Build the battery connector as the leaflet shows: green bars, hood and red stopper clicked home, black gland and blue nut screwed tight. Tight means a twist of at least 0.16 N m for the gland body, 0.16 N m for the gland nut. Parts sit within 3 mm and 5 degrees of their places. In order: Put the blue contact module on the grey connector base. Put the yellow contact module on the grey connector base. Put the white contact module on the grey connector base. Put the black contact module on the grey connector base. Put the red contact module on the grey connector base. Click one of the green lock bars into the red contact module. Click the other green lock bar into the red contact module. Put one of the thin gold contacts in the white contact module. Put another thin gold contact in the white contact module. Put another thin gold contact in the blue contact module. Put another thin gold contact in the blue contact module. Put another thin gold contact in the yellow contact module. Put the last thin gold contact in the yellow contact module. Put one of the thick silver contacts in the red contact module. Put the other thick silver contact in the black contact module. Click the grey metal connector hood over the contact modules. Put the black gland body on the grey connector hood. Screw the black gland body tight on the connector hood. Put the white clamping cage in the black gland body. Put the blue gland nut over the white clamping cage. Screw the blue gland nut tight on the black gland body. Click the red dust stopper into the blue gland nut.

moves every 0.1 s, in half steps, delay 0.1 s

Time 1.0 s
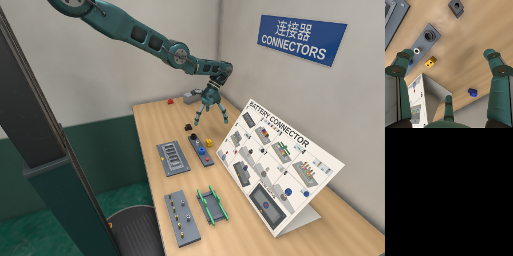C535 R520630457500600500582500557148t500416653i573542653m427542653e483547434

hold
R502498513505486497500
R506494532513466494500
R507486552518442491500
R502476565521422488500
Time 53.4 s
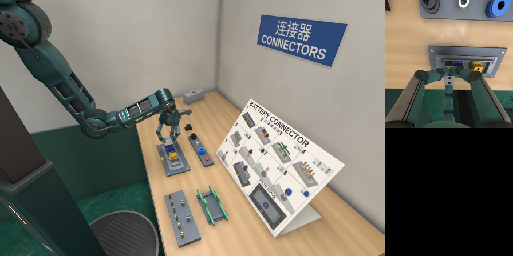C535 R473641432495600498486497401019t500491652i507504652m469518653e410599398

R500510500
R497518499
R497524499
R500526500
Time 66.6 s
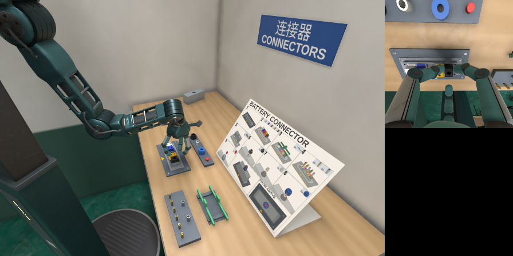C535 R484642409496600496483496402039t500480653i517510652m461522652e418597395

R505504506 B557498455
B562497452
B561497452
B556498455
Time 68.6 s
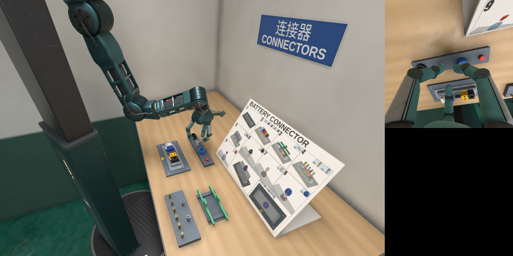C535 R507641434496600497463496407039t500480653i517510652m461522652e441599427

R455498619502492499500
R456498618502492499500
R456500618502492499500
R455502621504492498500
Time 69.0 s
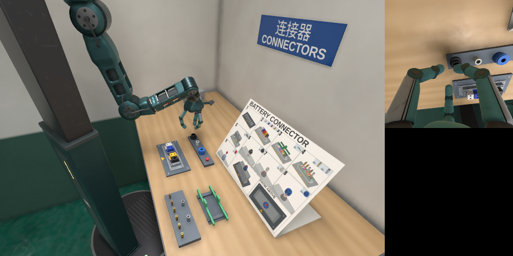C535 R498641460496600497469496405039t500480653i517510652m461522652e433600432

R455502621504494498500
R455502621504494498500
R457502620502492499500
R456502618502492499500
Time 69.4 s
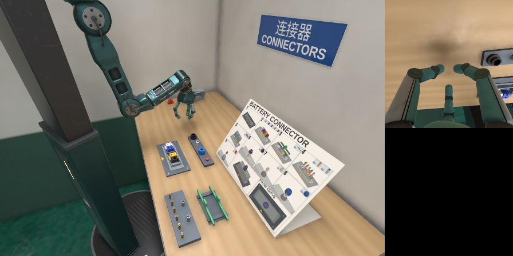C535 R488641485498600498473497404039t500480653i517510652m461522652e430601436

R456502618504492500500
R457502620504492500500
R457504620502492499500
R455504621502492499500
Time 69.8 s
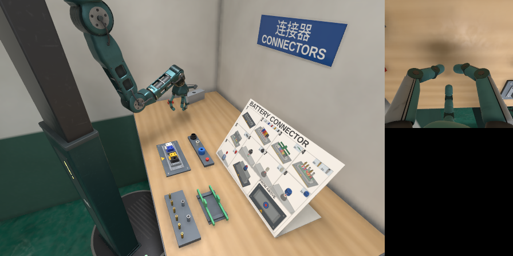C535 R480642510498600498479498402039t500480653i517510652m461522652e433599445

R455504619504492498500
R456506618504494498500
R457508620502494499500
R457508620502492499500
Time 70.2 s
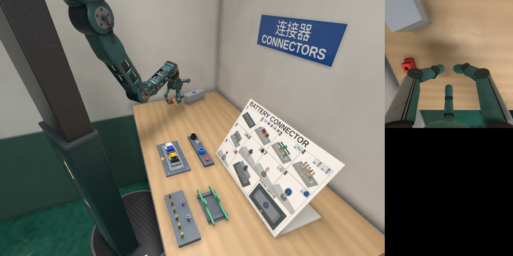C535 R470643535499600499484499401039t500480653i517510652m461522652e436595459

R459510615504492498500
R468512586504494498500
R479510554
R492508526
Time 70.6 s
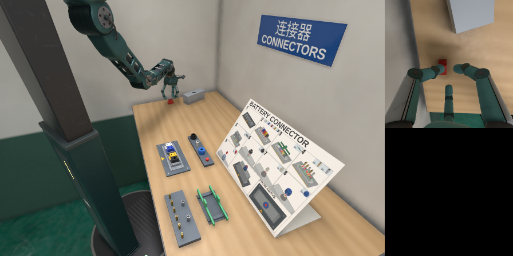C535 R463645556500600500489500401039t500480653i517510652m461522652e437586476

R498506510
hold
hold
hold
hold
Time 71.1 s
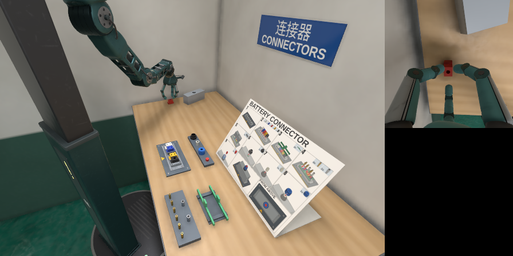C535 R462646559500600500489500401039t500480653i517510652m461522652e437584479

hold
R504506505500498500500
R508512507500496500500
R505512506
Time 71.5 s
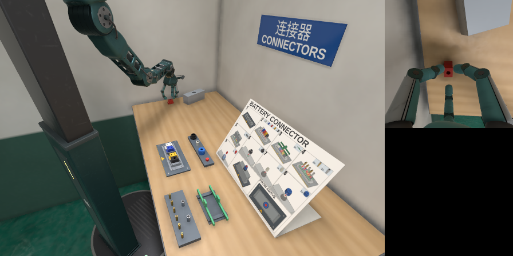C535 R462647559500600501490501401039t500480653i517510652m461522652e437583480

R501508502
R500504500
R500506500
R500514500
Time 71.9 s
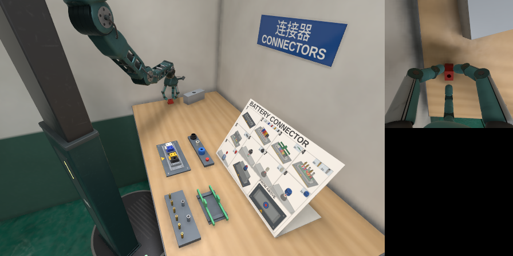C535 R463649560500600500491501400039t500480653i517510652m461522652e438582481

R500522500
R500520500
R500512500
hold
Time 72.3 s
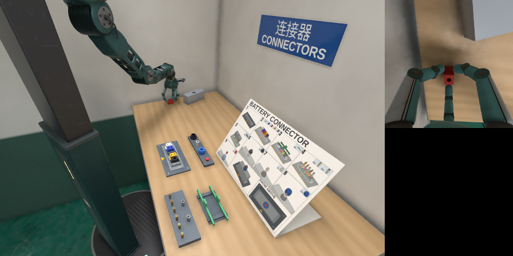C535 R463653560500600500491500400039t500480653i517510652m461522652e438582481

hold
hold
Rt500507500i496497500m507496500
hold
Rt500507500i496497500m507496500
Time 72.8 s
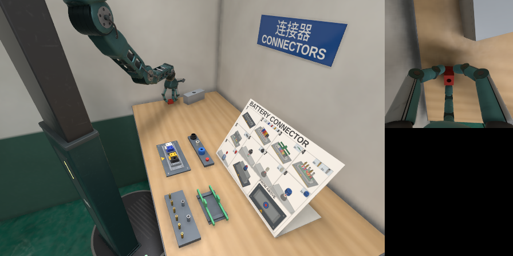C535 R463653560500600501491501400034t500484653i516509652m464521653e438582481

Rt500504499i496497500m507496500
Rt500503500i496497500
Rt500504499m507496500
Rt500505499i496498500m507496499
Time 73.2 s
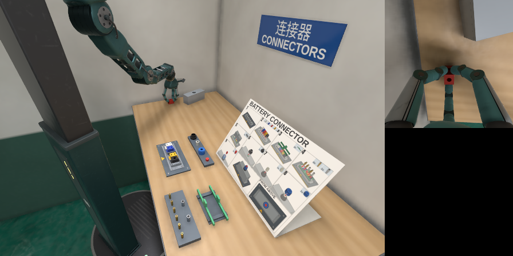C535 R463653560500600501491501400023t500488653i511506653m469518653e438582481

Rt500506498i495497500m508495498
Rt500506497m510494497
Rt500506497i495497499
Rt500506496i495497497
hold
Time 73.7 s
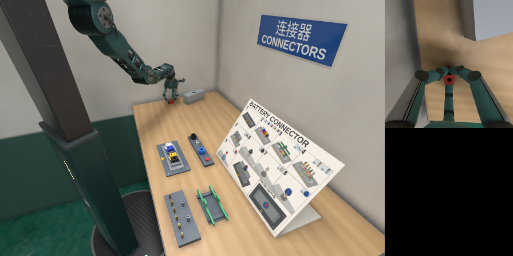C535 R463653560500600500491501400020t500490653i509505654m469518654e438582482

R500500500
R500496500
R500488500
R500482500
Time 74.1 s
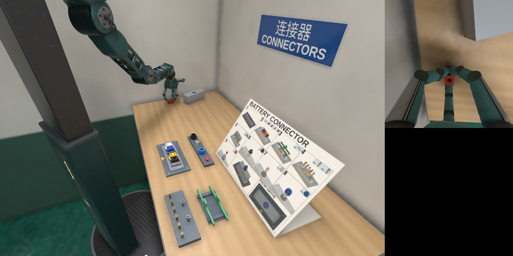C535 R463653560500600500491500400019t500491651i508505653m469518654e438582481

R500478500
R500484500
hold
hold
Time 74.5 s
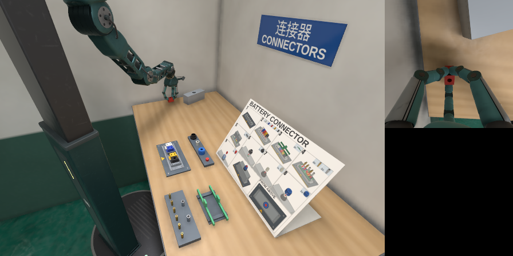C535 R463649560500600501491501400019t500491651i508505653m469518654e438582481

hold
B495500497
B483500489
B467501476
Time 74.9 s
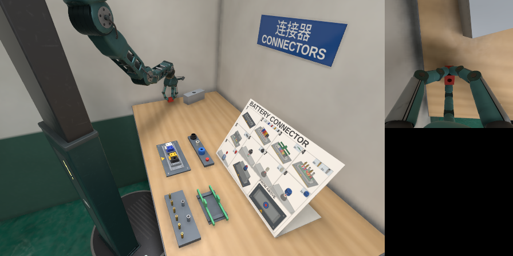C535 R462649559500600500491500400019t500491651i508505653m469518654e437582480

R497494493500500500500 B455502460
B450503455
R499494494 B453503459
B465502468
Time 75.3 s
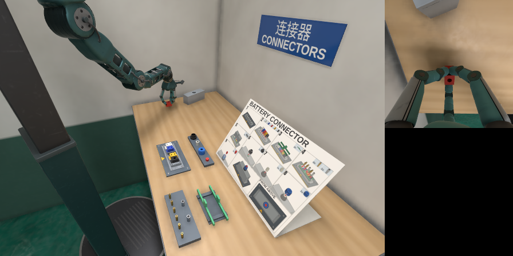C535 R461648539500600500483500401019t500491651i508505653m469518654e431582466

B482502481
hold
R504508509
hold
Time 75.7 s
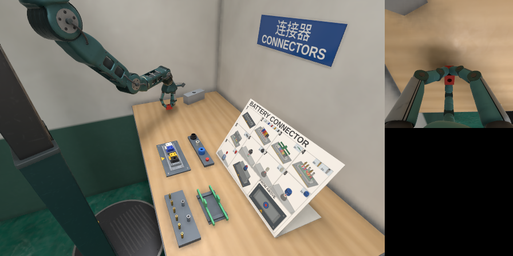C535 R463649531500600500478500402019t500491651i508505653m469518654e428582456

hold
hold
hold
hold
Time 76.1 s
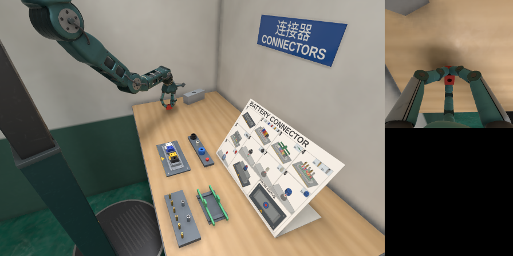C535 R462649532500600500479500402019t500491651i508505653m469518654e428582457

hold
hold
hold
R502484472 B500500500
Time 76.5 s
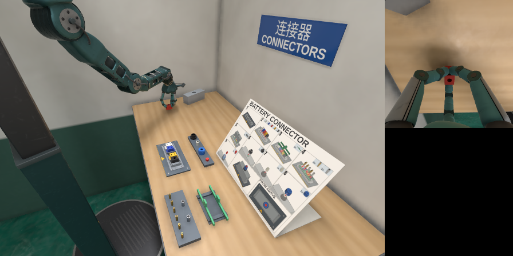C535 R463649532500600500479500402019t500491651i508505653m469518654e428582457

R507470441
R515470405
R518474379500498500500
R519482363
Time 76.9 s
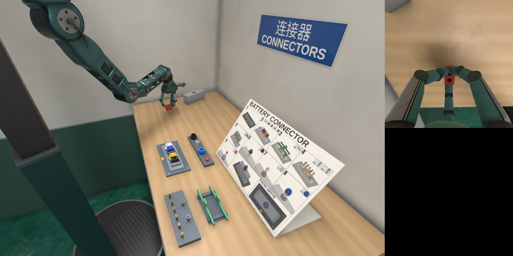C535 R464644518500600501479501402019t500491651i508505653m469518654e426589447

R518486361498498501500
R518490361
R519492363498498501500
R519494363
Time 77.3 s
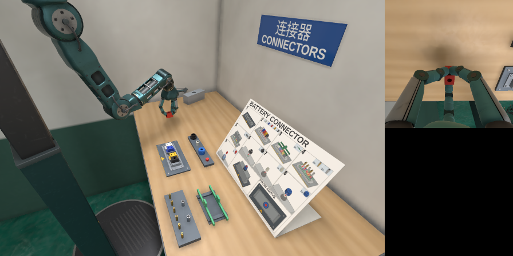C535 R468641489500600501480501402019t500491651i508505653m469518654e420598428

R521494362498498501500
R521496362
R521498362
R520500360497498499500
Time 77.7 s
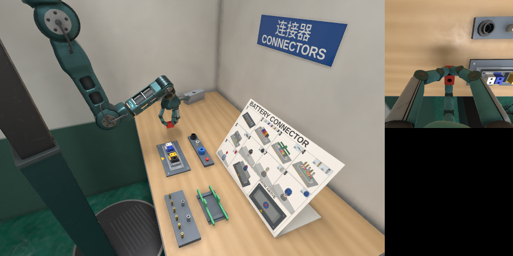C535 R472639461500600501481501402019t500491651i508505653m469518654e413601415

R518500361
R519502363498498501500
R520504369
R517506397
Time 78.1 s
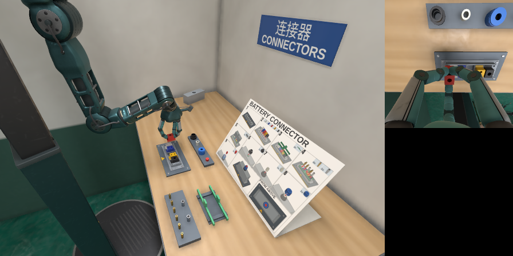C535 R475639432500600501482501402019t500491651i508505653m469518654e409601410

R512506432
R507506463
R503506483
hold
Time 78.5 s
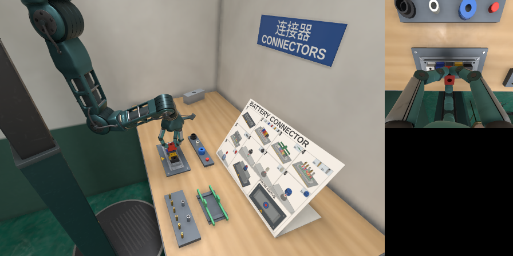C535 R477640419500600501482501402019t500491651i508505653m469518654e411601408

hold
hold
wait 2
R499502503494496505500
R498506505488494508500
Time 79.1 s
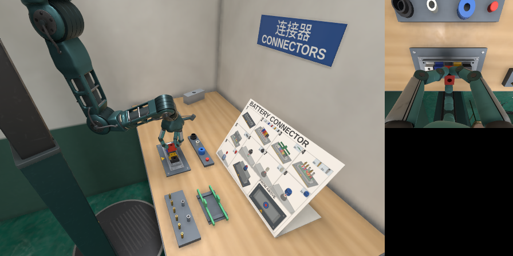C535 R477641419500600500482500402019t500491651i508505653m469518654e411601408

R498514505492494506500
R499522503497498504500
R500524500
R500524500
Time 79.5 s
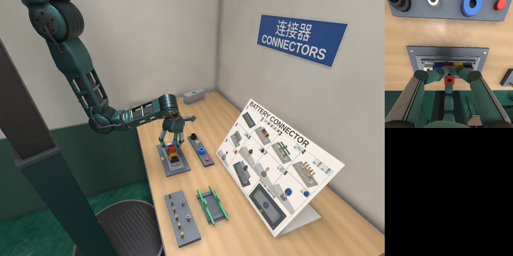C535 R477644420496600495486494401019t500491651i508505653m469518654e413601408

R500524500
R498524501
R500520500
R500512500
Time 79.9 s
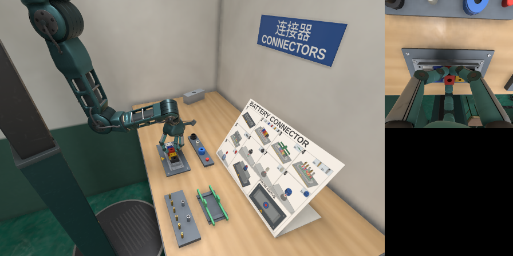C535 R477649420496600495486494401019t500491651i508505653m469518654e412601409

hold
hold
hold
Rt500494499i504503500m493504500
Rm492504500
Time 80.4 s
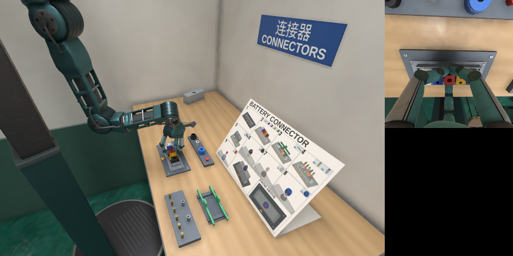C535 R477650420496600495486494401019t500491651i508504653m469518654e412601409

Rm492505500
Rt500492500i504503500m494504500
Rt500494501i504503499m498501499
Rt500496502i505503500m500500499
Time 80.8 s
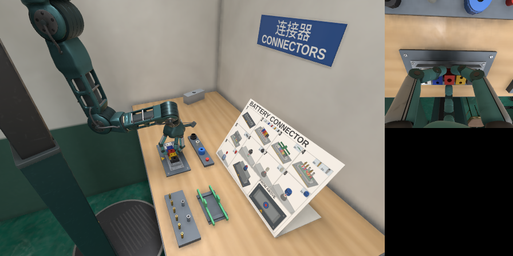C535 R477650420496600495486494401033t500484650i512507653m461523654e412601409

hold
hold
Rm501500500
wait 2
R500494500t500499500i501501500m505497500
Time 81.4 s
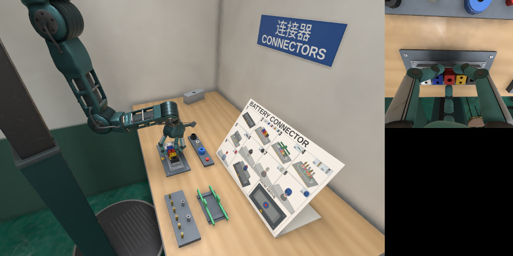C535 R477650420496600495486494401039t500480652i517510653m461522653e412601409

R500486500m510494500
R500476500m511494500
R503470496500502500500m511494500
R512472474499510498500m511494500
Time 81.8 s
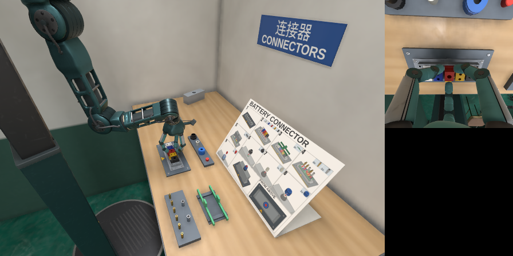C535 R477647420496600495485494401033t500479652i518510653m471517653e412601409

R524478449501522497500t500501500i499499500m503498500
R537486418501536497500t500505498i494496497m505497497
R545490399501546497500t500499500i501500500m503498500
R550494390500550496500t500498500m505497500
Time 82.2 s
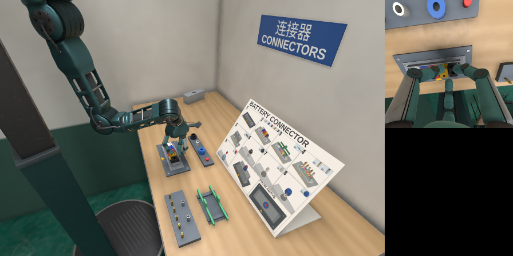C535 R483642407497600496467495406024t500482651i515509651m478513652e415601407

R550496390498548496500t500497501
R550498390499548498500
R550498390501548497500
R550500390500550496500
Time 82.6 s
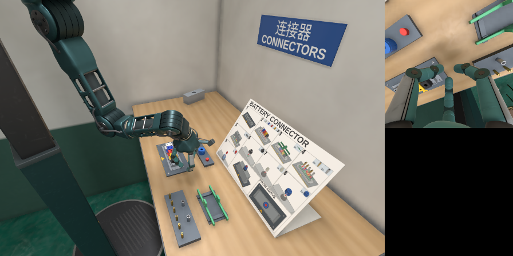C535 R493642384497600498436497423025t500479652i518510652m482510652e424598400

R550502390500550496500
R552504389498550496500
R548504395499546498500
R537504420499536498500
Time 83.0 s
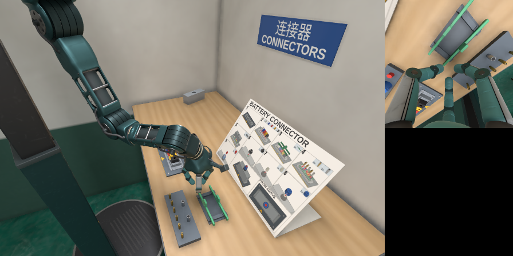C535 R503642361499600500413499451025t500479652i518510652m482510652e433594390

R524506449499524498500
R512506474499512498500
R504504489
hold
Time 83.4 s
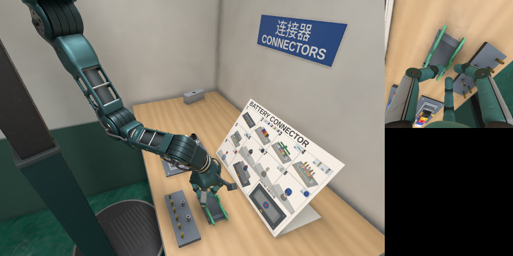C535 R508643351500600500406500465025t500479652i518510652m482510652e438589383

hold
hold
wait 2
R497506499500502500500
R495510498
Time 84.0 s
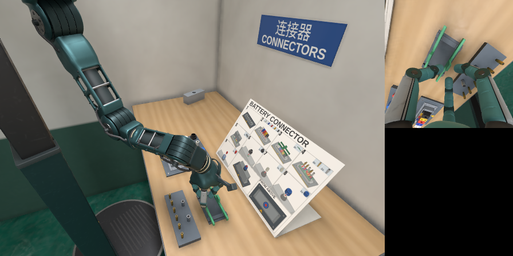C535 R508644350500600500406500465025t500479652i518510652m482510652e438589383

R495510498
R499506498
R500504500
R500506500
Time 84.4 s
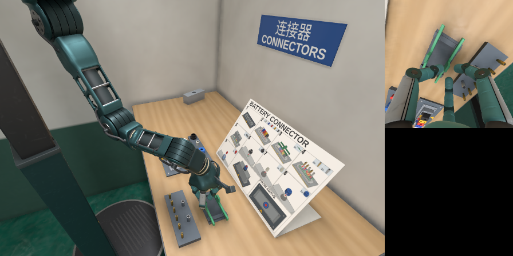C535 R507646350500600500406500466025t500479652i518510652m482510652e437590383

R500516500
R500524500
R500520500
R500512500
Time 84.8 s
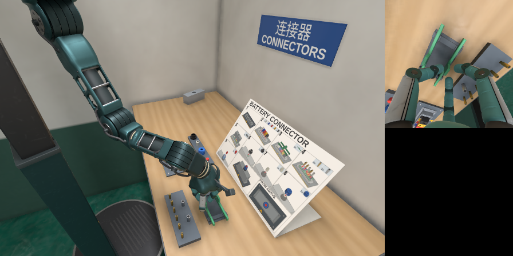C535 R507649350500600500406500466025t500479652i518510652m482510652e437590383

hold
hold
hold
Rt500509500i492495501m508495501
hold
